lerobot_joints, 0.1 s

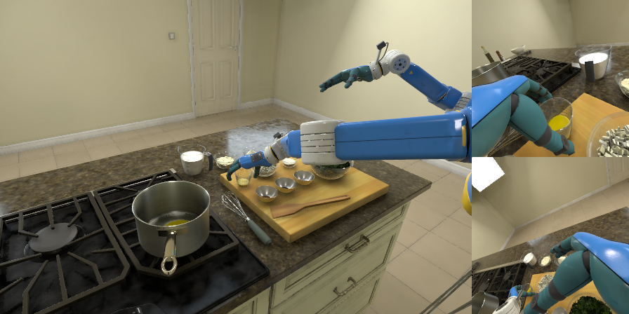R joints 35 55 -15 115 -114 58 -85, 609 -128 377, 16 91 -38, 93 -27 -26, 96, tips 15 -12 123, 21 106 124, 4 106 125. L joints 69 35 -88 68 -150 71 -41, 743 190 72, 42 -8 -90, -47 -87 -14, 86, tips 15 4 124, 21 -97 125, 4 -97 126. Torso joints 785. Camera 118 851 618, 63 -63 -46, -70 -72 2
{"right_j1.pos": 34.9, "right_j2.pos": 54.6, "right_j3.pos": -14.9, "right_j4.pos": 115.2, "right_j5.pos": -113.9, "right_j6.pos": 57.7, "right_j7.pos": -85.0, "right_grip.pos": 100, "right_thumb_x.pos": 15.0, "right_thumb_y.pos": -12.0, "right_thumb_z.pos": 123.1, "right_index_x.pos": 21.2, "right_index_y.pos": 105.6, "right_index_z.pos": 124.3, "right_middle_x.pos": 4.0, "right_middle_y.pos": 106.3, "right_middle_z.pos": 125.3, "left_j1.pos": 68.7, "left_j2.pos": 34.7, "left_j3.pos": -88.1, "left_j4.pos": 68.1, "left_j5.pos": -150.4, "left_j6.pos": 71.0, "left_j7.pos": -41.2, "left_grip.pos": 90, "left_thumb_x.pos": 15.2, "left_thumb_y.pos": 4.0, "left_thumb_z.pos": 124.5, "left_index_x.pos": 21.3, "left_index_y.pos": -96.8, "left_index_z.pos": 125.5, "left_middle_x.pos": 3.6, "left_middle_y.pos": -97.1, "left_middle_z.pos": 125.8, "t1.pos": 785.4}

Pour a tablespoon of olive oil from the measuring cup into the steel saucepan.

{"right_j1.pos": 34.9, "right_j2.pos": 54.6, "right_j3.pos": -14.8, "right_j4.pos": 115.3, "right_j5.pos": -114.0, "right_j6.pos": 57.8, "right_j7.pos": -85.0, "right_grip.pos": 100, "right_thumb_x.pos": 15.0, "right_thumb_y.pos": -12.0, "right_thumb_z.pos": 123.1, "right_index_x.pos": 21.2, "right_index_y.pos": 105.6, "right_index_z.pos": 124.3, "right_middle_x.pos": 4.0, "right_middle_y.pos": 106.3, "right_middle_z.pos": 125.3, "left_j1.pos": 70.5, "left_j2.pos": 39.1, "left_j3.pos": -87.3, "left_j4.pos": 75.8, "left_j5.pos": -148.8, "left_j6.pos": 75.2, "left_j7.pos": -41.0, "left_grip.pos": 90, "left_thumb_x.pos": 15.2, "left_thumb_y.pos": 4.2, "left_thumb_z.pos": 124.5, "left_index_x.pos": 21.2, "left_index_y.pos": -97.0, "left_index_z.pos": 125.5, "left_middle_x.pos": 3.7, "left_middle_y.pos": -97.6, "left_middle_z.pos": 125.8, "t1.pos": 785.4}
